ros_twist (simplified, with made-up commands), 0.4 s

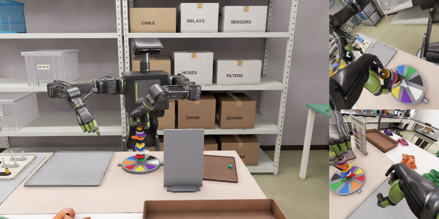R 453 -321 201, -6 37 -93, 98 17 0, 40, tips 15 9 115, 15 85 116, 6 44 74, -10 40 66, -21 39 60. L 453 -117 199, -1 0 -100, 60 80 -1, 19, tips 18 -23 107, 17 -70 108, 6 -44 66, -9 -41 58, -22 -40 53. Base. Camera 1701 -311 642, -93 24 -26, 25 97 0

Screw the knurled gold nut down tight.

right_twist: {linear: {x: 0.000, y: 0.002, z: 0.001}, angular: {x: 0.00, y: 0.00, z: 0.00}}
right_gripper: {position: 0.040}
right_thumb: {thumb_x: 0.000, thumb_y: 0.000, thumb_z: 0.000}
right_index: {index_x: 0.000, index_y: 0.000, index_z: 0.000}
right_middle: {middle_x: 0.000, middle_y: 0.000, middle_z: 0.000}
right_ring: {ring_x: 0.000, ring_y: 0.000, ring_z: 0.000}
right_little: {little_x: 0.000, little_y: 0.000, little_z: 0.000}
left_twist: {linear: {x: 0.002, y: 0.006, z: -0.001}, angular: {x: 0.01, y: 0.00, z: 1.76}}
left_gripper: {position: 0.020}
left_thumb: {thumb_x: -0.002, thumb_y: 0.001, thumb_z: -0.002}
left_index: {index_x: 0.000, index_y: 0.000, index_z: 0.000}
left_middle: {middle_x: 0.000, middle_y: 0.000, middle_z: 0.014}
left_ring: {ring_x: 0.000, ring_y: 0.004, ring_z: 0.009}
left_little: {little_x: -0.001, little_y: 0.000, little_z: 0.007}
cmd_vel: {linear: {x: 0.000, y: 0.000}, angular: {z: 0.000}}
